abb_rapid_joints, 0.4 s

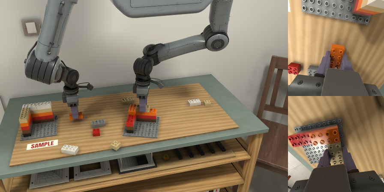R joints 16 15 -76 88 -56 -67 62, 193 3 93, 0 0 -100, 92 -38 0, 34. L joints -14 25 -8 84 -45 -58 143, 287 321 50, 0 0 -100, 100 -4 0, 31. Torso joints 698. Base. Camera -861 287 787, 83 -23 -50, -27 -96 -1
T_ROB_R: MoveAbsJ [15.9,15.3,-75.5,87.9,-56.3,-67.0,62.0], vmax, fine, tool0;
T_ROB_R: g_MoveTo 34.3;
T_ROB_L: MoveAbsJ [-13.5,25.4,-8.4,84.5,-45.3,-57.8,143.1], vmax, fine, tool0;
T_ROB_L: g_MoveTo 30.5;
Set_torso [697.5];
Set_base [0.0,0.0,0.0];

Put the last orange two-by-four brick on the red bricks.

T_ROB_R: MoveAbsJ [15.9,14.9,-74.9,88.4,-59.0,-67.8,64.5], vmax, fine, tool0;
T_ROB_R: g_MoveTo 45.6;
T_ROB_L: MoveAbsJ [-18.0,25.4,-7.0,102.5,-66.5,-66.3,145.5], vmax, fine, tool0;
T_ROB_L: g_MoveTo 0.3;
Set_base [-0.1,0.0,0.0];
